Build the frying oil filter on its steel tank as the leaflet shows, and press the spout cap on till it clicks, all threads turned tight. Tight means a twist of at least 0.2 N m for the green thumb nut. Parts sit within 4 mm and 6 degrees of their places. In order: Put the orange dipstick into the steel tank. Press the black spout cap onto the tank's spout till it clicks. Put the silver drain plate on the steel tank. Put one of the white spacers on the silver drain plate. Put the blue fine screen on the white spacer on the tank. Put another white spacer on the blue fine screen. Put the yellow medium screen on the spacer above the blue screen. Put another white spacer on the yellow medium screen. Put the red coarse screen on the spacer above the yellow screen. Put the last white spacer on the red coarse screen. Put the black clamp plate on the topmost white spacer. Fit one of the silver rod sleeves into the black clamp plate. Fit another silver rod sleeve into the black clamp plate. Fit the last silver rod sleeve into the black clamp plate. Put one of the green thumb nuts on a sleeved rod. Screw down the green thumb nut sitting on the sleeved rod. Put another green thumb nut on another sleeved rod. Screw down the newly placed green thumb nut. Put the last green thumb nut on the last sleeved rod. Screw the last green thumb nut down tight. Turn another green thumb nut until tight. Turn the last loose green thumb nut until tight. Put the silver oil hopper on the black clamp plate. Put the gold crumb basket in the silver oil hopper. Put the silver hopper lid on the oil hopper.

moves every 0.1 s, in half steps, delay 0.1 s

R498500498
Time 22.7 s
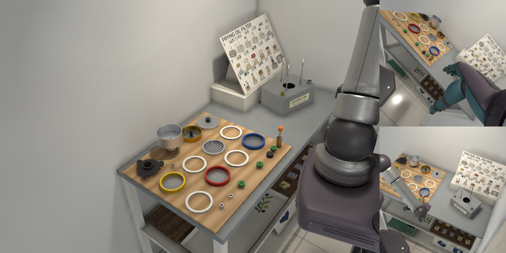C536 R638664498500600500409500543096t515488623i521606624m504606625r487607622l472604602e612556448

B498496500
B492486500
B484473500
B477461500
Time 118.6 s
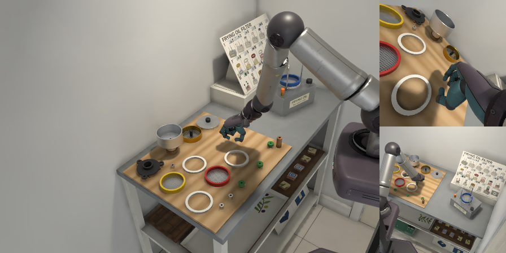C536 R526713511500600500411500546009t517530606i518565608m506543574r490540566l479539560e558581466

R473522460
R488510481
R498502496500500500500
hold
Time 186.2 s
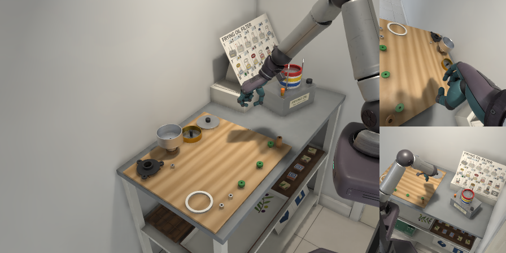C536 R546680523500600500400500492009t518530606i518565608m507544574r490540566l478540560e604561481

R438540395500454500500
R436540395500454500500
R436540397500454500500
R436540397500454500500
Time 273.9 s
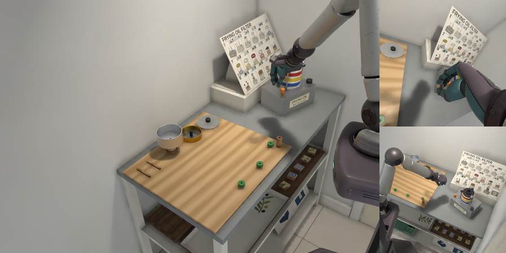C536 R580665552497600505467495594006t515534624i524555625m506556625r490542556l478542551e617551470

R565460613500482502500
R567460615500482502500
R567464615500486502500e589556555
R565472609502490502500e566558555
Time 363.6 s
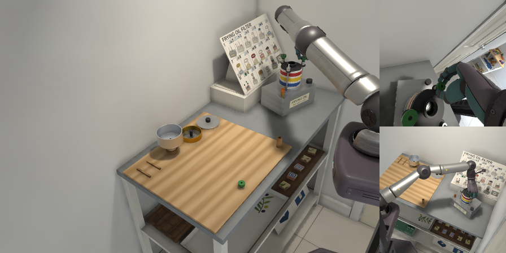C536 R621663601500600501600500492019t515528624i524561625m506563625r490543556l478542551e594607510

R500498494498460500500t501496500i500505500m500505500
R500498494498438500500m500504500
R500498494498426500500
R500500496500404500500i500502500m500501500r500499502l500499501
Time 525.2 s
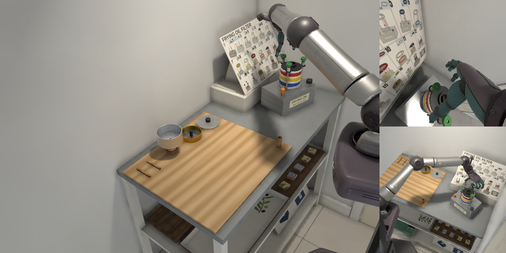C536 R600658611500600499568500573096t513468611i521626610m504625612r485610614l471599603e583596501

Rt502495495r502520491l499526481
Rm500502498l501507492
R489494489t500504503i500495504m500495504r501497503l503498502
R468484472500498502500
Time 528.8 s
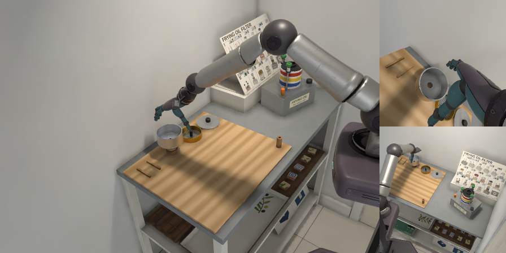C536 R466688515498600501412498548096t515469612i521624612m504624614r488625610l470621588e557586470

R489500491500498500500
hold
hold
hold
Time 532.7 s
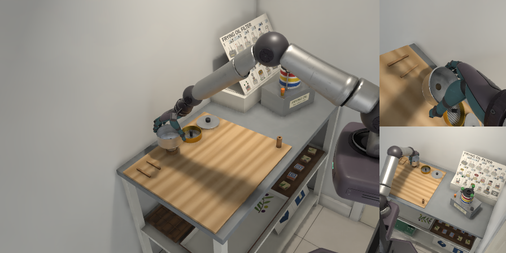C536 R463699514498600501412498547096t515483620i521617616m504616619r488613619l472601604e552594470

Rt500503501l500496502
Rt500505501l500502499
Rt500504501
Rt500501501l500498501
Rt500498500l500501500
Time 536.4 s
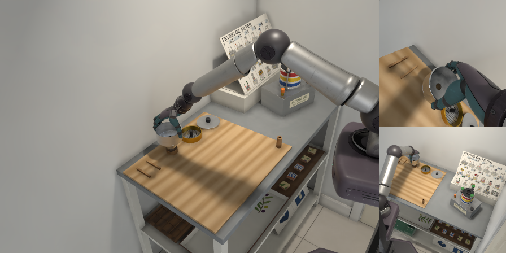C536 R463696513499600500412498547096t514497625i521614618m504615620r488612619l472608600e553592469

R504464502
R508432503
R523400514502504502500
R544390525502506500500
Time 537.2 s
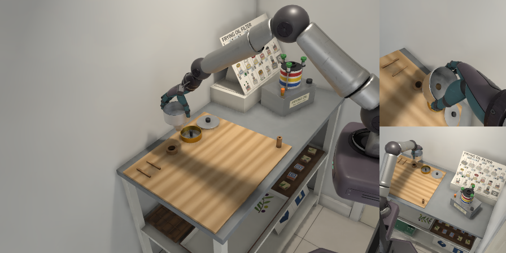C536 R477672522499600502416498554096t514497625i521614618m504615620r487612619l472609599e566573468

R613452565502522498500
R613454565502522500500
R615456565502522500500
R613456565502522498500
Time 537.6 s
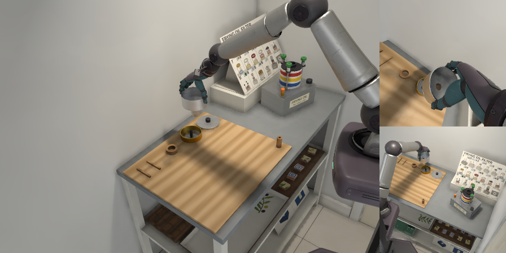C536 R494665532499600503422498563096t514497625i521614618m504615620r487612619l472609599e574566468

R615458565502522498500
R614458567500522498500i498484505r502491503
R614458567500522498500
R613456565502522498500
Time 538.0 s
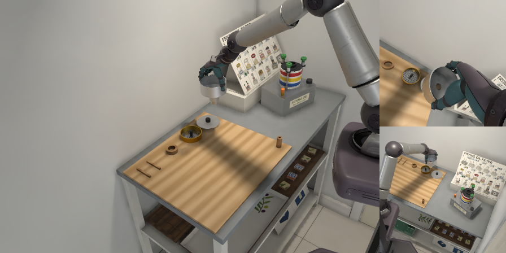C536 R514658543500600503431498573096t514497625i521614618m504615620r488612619l472609599e583560468

R613456565502522498500r502493502
R613456565502524498500
R615456565502524498500
R615456565502522498500
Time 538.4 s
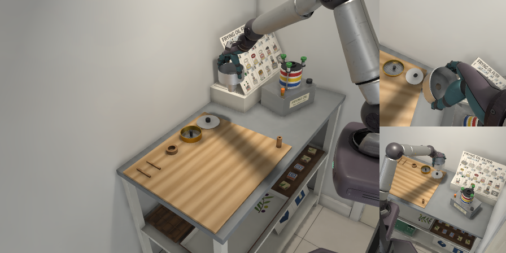C536 R533651555502600504442498582096t514497625i521614618m504615620r488612619l472609599e592556468

R613456565502522498500
R613456565502522498500
R613458565502522498500
R613458563502522498500
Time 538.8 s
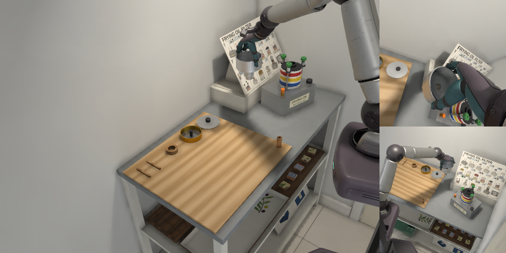C536 R553644566504600504453498589096t514497625i521614618m504615620r488612619l472609599e598554468

R613456565502522498500
R613456565500522496500
R613456565500522496500t500539499i498484504m501484503r502492502
R613458563502522498500
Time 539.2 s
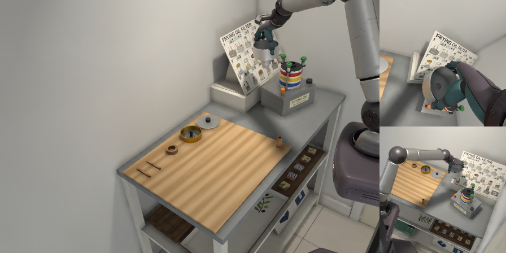C536 R575637579506600503467499594096t515497625i521614618m504615620r488612619l472609599e604555472

R615462565502522498500
R615470565502520498500
R611496564502518498500i498485504r502491503
R603526556502514498500
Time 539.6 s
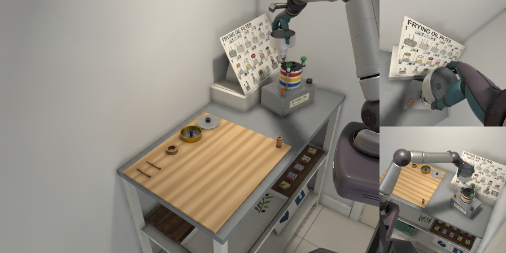C536 R594632591507600503479499598096t515497625i521613618m504615620r488612619l472609599e608557478

R573550540
R544558521r502494502
R518542505
R506520498
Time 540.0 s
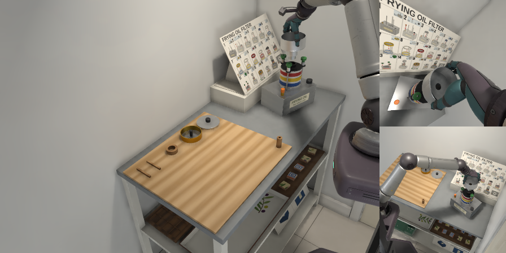C536 R604641597508600503482499598096t515497625i521613618m504615620r488612619l472609599e611561484

hold
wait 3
R500496496
R500496494
hold
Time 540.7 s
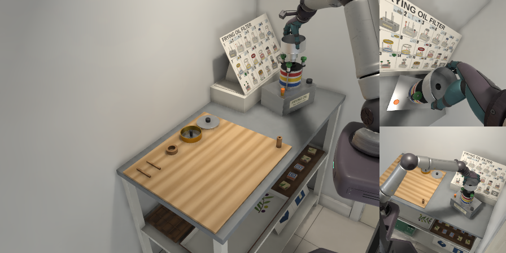C536 R604643597508600503482499598096t515497625i521613618m504615620r488612619l472609599e611562485

hold
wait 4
R502502498
R504508500
R504512500
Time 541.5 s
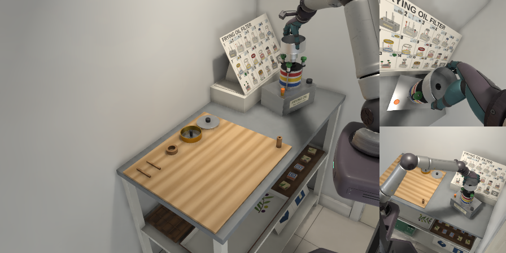C536 R604643597508600503482498598096t515497625i521613618m504615620r488612619l472609599e611562485

R502508500t498539499i498486504
R502504498
R500500496
R498500496
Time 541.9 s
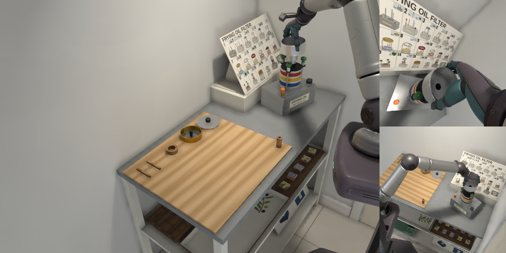C536 R604645597508600503482499598096t515497625i521613618m504615620r488612619l472609599e611563486

R496498494
R496496494
R496496494
R498496496
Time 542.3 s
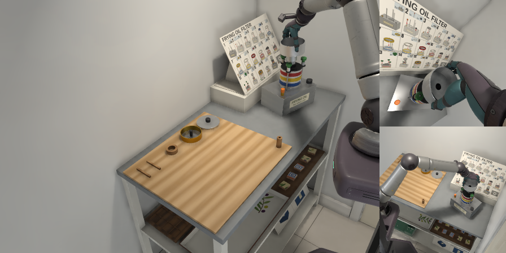C536 R603646597508600503482498598096t514497625i521613618m504615620r488612619l472609599e610563486

R500500498
R502502498
R504502498
hold
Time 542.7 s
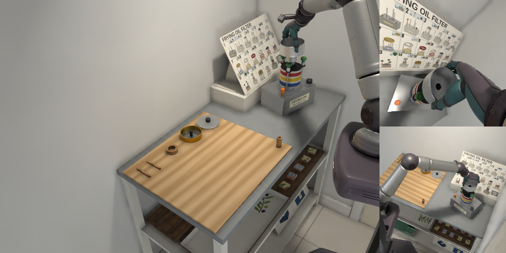C536 R603646597508600503482499598096t514497625i521613618m504615620r488612619l472609599e610563486

hold
hold
R504500498500500504500
R508502497500500506500
R512506497499500508500
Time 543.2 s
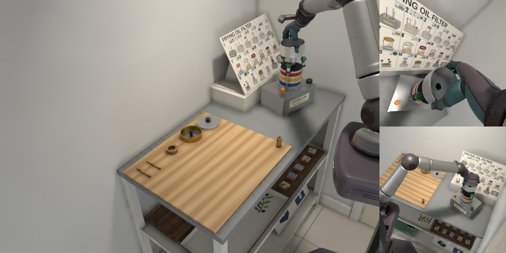C536 R604647597507600503482498598096t514497625i521613618m504615620r488612619l472609599e612563486

R510506497499500508500
R508506497499500508500t500538499r502492502
R506506498
R506506498500500504500
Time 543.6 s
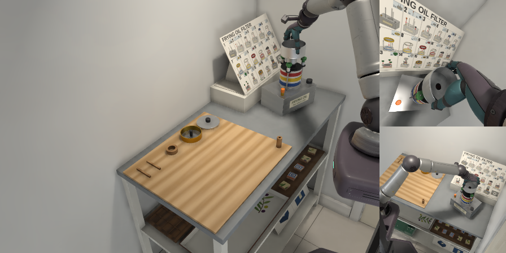C536 R605649597503600502482499598096t514497625i521613618m504615620r488612619l472609599e614563487

R504504498
hold
Rr502491503
hold
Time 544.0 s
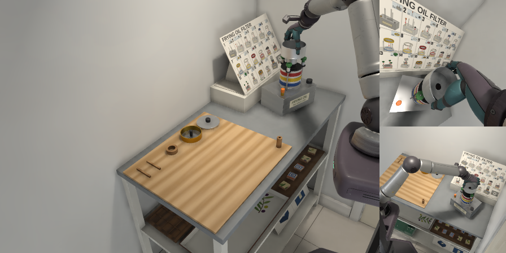C536 R605649597501600502482498598096t515497625i521613618m504614620r488612619l472609599e615564488

hold
R502508496t499519502i499493503m500492502r501496501
Rt500501500i500500501m500500501r500500499l500501500
Rt500498500i500502498m500502498r500502498l500502498
Rt500497500i500504497m500504497r500504497l500504497
Rt500491497i500511491m500510491r501506496l500509492
Rt500477488i500513490m500510491r501516488l499509492
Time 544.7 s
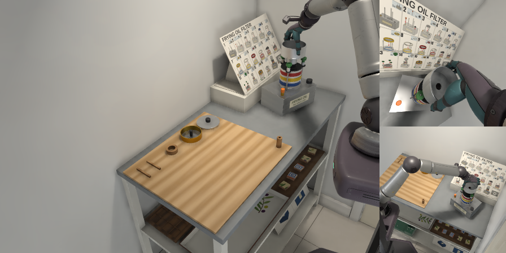C536 R606650597501600502482498598096t514491624i521618615m504619618r487615616l472612596e615564488

Rt500474484i500510492m500511490r500515488l500505495
Rt498485490i500504497m500504497r500510491l499504496
Rt500497497i500501500m500500501r500498502l499503497
Rt501502501i500497503m500495505r500495505
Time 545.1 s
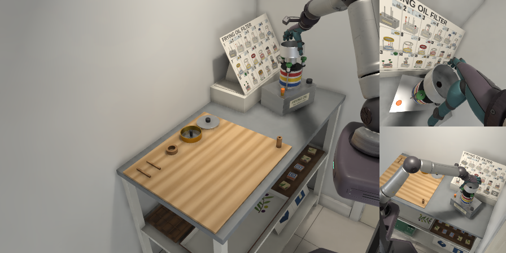C536 R606651597501600502482498598096t514467611i521629606m504630608r488631604l472618591e615564488

Ri500494506r500495505
Rm500497503
Rm500497502
Rm500497502
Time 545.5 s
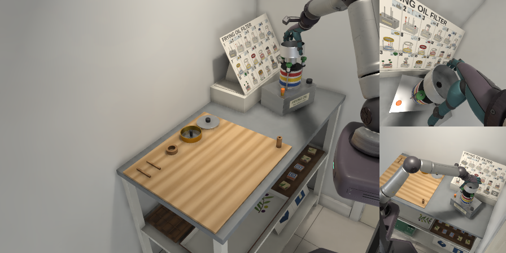C536 R606650597501600502482498598096t515469611i521625611m504627612r488625610l471621589e615564488

Rm500497502
Ri500498501m500497502
hold
Rm500498501
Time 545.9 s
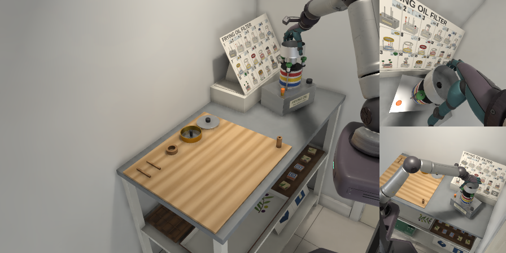C536 R606650597501600502482498598096t515469612i521624612m504625614r488625610l471621589e615564488

Ri500499501
hold
Rm501498500
R502498494
R501498490
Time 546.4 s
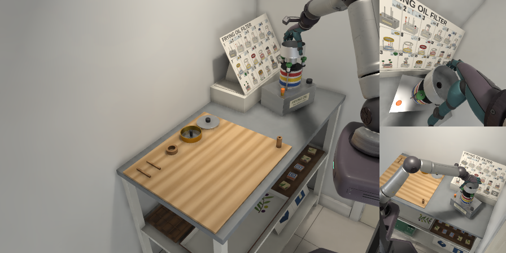C536 R606650597501600502482498598096t515469612i521623613m504623614r488625610l471621589e615564488

R503498488m500499500
R503498486
R503498488m500500499
R503496490m500501500
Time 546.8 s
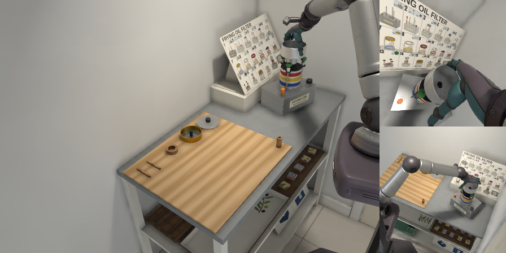C536 R606651595501600502482498598096t515469612i521623613m504623614r488625610l471621589e616563487

R503498490
Ri500500499
hold
hold
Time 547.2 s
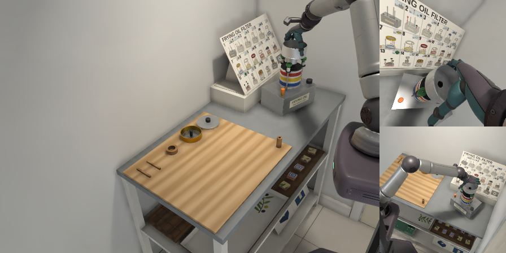C536 R606650594501600502482498598096t515469612i521624612m504625613r488625610l471621589e616562486

R500498500
R498498504
R499498508
R499498508
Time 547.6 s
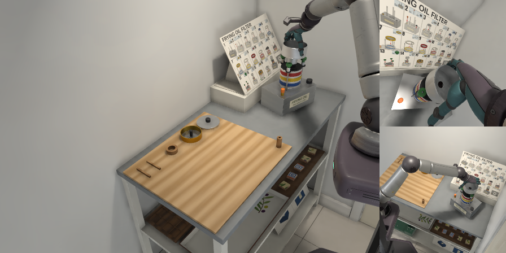C536 R606651595501600502482498598096t515469612i521623612m504625613r488625610l471621589e616563487

R498496506
hold
hold
R502498496
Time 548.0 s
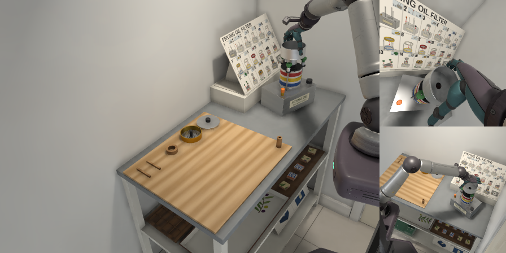C536 R606650597501600502482498598096t515469612i521623612m504624614r488625610l471621589e615564488

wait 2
R502476496
R502456496
R500444498
R500446496
R502464498
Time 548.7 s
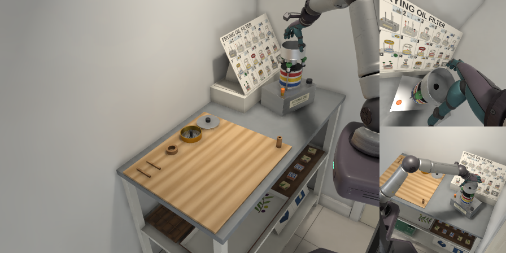C536 R606645596501600502482498598096t515469612i521623612m504624614r488625610l471621589e615562486

hold
hold
hold
hold
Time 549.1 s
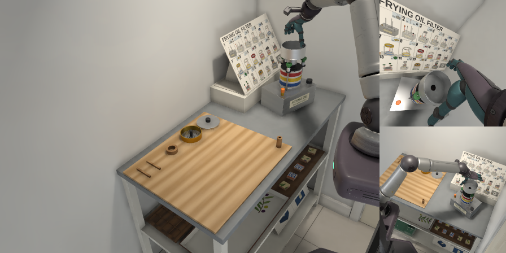C536 R606641597501600502482498598096t515469612i521623612m504624614r488625610l471621589e615561485

Ri500500501
R500498496t500502502i500498503m500499501r500498501
Rt500507506i501492507m501495504r499476507l500493506
Rt501512509i502488509m501489508r500436497l503460518
Rt501514508i502487508m502485509r502425470l507428501
Rt500512506i502489506m501487508r503447454l508431466
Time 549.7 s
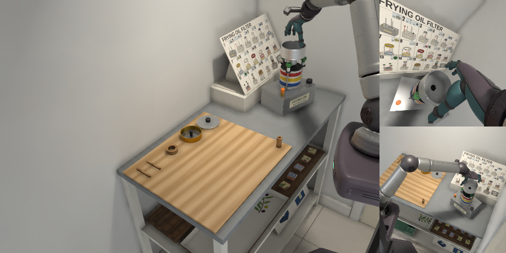C536 R606641597501600502482498598096t516478619i523615620m505617620r487575613l473593604e615561485

Rm501493504r502480466l504462457
Rt499503501i500497501r501496486l502492473
hold
R498494496t500510501i500495501m500494500r500500494l500501496
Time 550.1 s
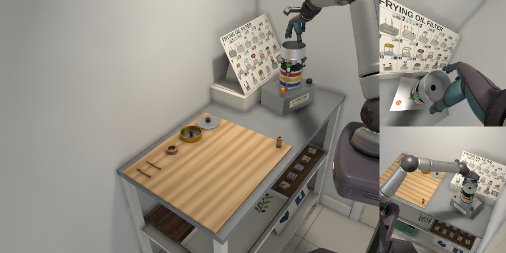C536 R606641596501600502482498598096t515488623i524604625m506607625r490540571l479538563e615561485

R483480489t500516501i500489500m500487500r500500495l500501497
R462468479500498500500t500515501m500488500
R431484463500494500500t500512500i500494499m500488500
R408512451500490500500t500514500i500491499m500488500
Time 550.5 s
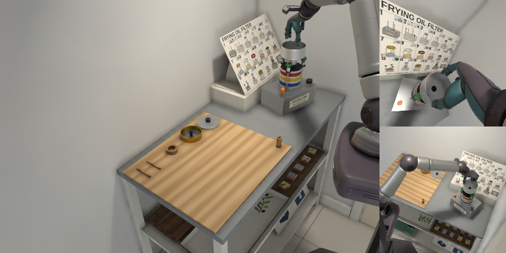C536 R602638595501600502482498598074t515504624i523592626m506594625r490540566l479539560e613559482

R394540446500484500500t500514500i500489500m500488500
R392556446500480500500t500512500i500489500m500488500
R394562446500478502500t500510500i500488500m500488500
R394566446502476502500t500508500i500488500m500488500
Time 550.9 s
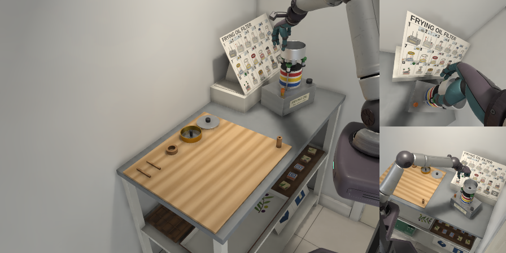C536 R586643588501600502474498597047t515518625i523581626m506581625r490540566l479539560e608558480

R396566446502476502500t500499500m500493500
R394566446502476502500t501510498i500495499m500494499r500500499l500500499
R396566448500476502500t500503500i500496500m500496500
R394564448500476502500t501513497i499493499m500493498r500500499
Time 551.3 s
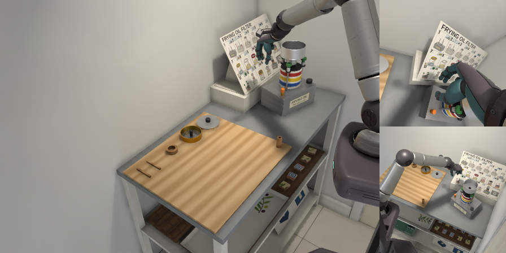C536 R565656578500600503459497591025t516528624i523568625m506568625r490540566l478539559e603560481

R396566448500476502500t499498500i500498500m500499500r500500501
R394564448502476502500t499497501r500500501l500500501
R396566446502476500500
R396566446500476500500t500498501
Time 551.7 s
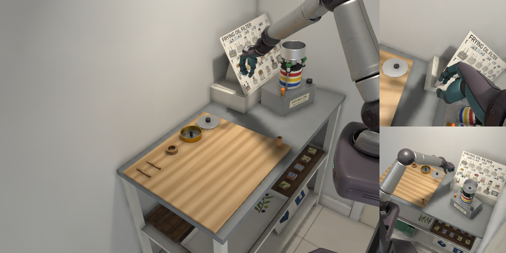C536 R549666571499600503448497585021t515529624i523565625m506565625r490540566l478539559e598564483

R396566446500476502500
R396566448500476502500l501500500
R394564450502476502500
R394564448500476502500
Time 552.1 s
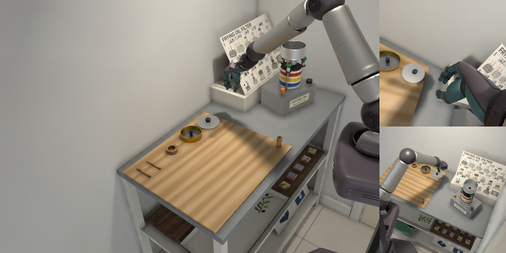C536 R530678562498600503436496577023t515527625i523566625m506566625r490540566l478539560e591570486

R394564448500476502500
R396566448500476502500
R396566448502476502500
R396566448502478502500
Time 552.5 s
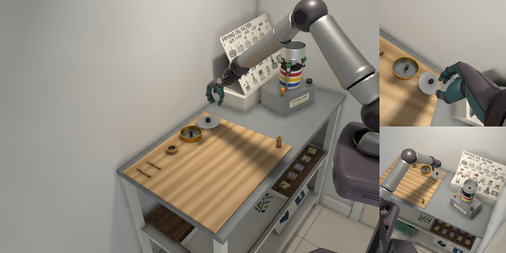C536 R509691552497600503425496565023t515527625i523566625m506566625r490540566l479539560e579582490

R396564448500480502500
R398564450500484502500
R410556457
R429544463
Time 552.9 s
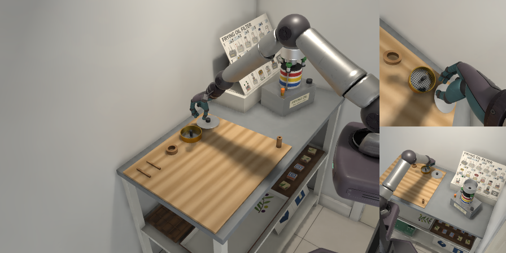C536 R493701545496600502418496557023t515527625i523566625m506566625r490540566l479539560e571591490

R458524477
R481510487
hold
hold
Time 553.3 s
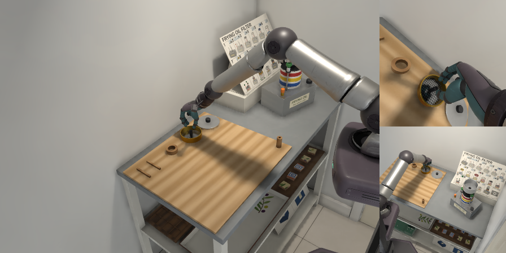C536 R483707540496600503417495556023t515527625i523566625m506566625r490540566l479539560e563598487

hold
R502500500500498500500
hold
R504498500
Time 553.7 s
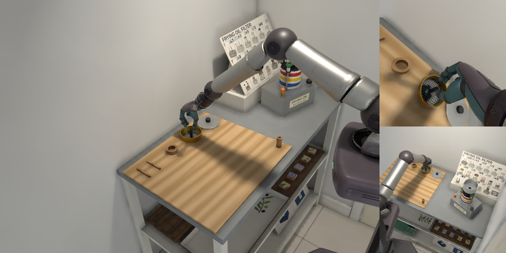C536 R483707540496600503417495555023t515527625i523566625m506566625r490540566l479539560e563598487

hold
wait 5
R502500500
hold
hold
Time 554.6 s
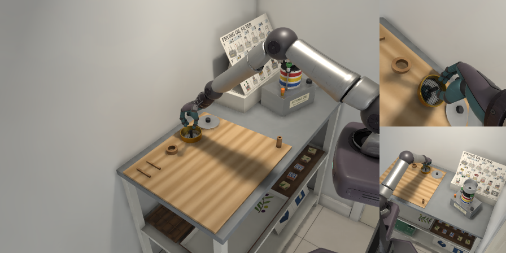C536 R483707540496600503417495555023t515527625i523566625m506566625r490540566l479539560e564598487

R502498500
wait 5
R502520500
R504540500
R504546500
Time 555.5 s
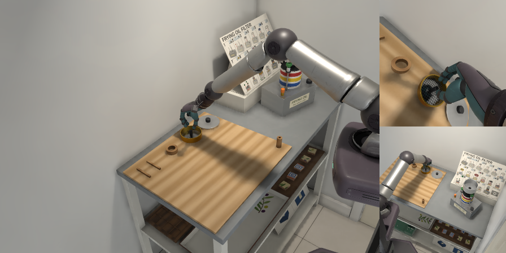C536 R484710541496600502417495555023t515527625i523566625m506566625r490540566l479539560e563601488

R502534500
R502518498
hold
hold
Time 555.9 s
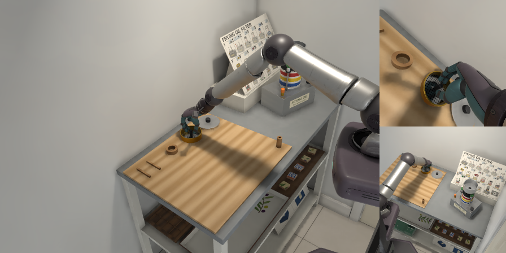C536 R484715541496600503417495555023t515527625i523566625m506566625r490540566l479539560e563604489

Rt500506499i500496500m500496500
Rt500506499
Rt500505500i500496500m500496500
Rt500503500i500496500m500496500
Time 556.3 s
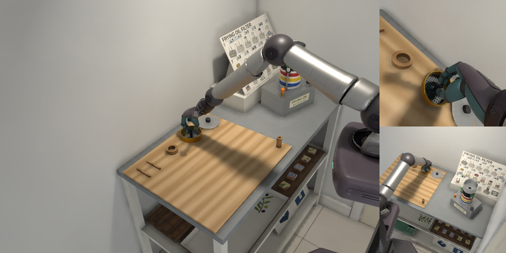C536 R484715541496600503417495555015t515532624i523562625m506563625r490540566l479539560e563604489

Rt500503500i500496500m500496500
Rt500504500i500496500m500496500
Rt500499500i500496500m500496500
Ri500496500m500498500
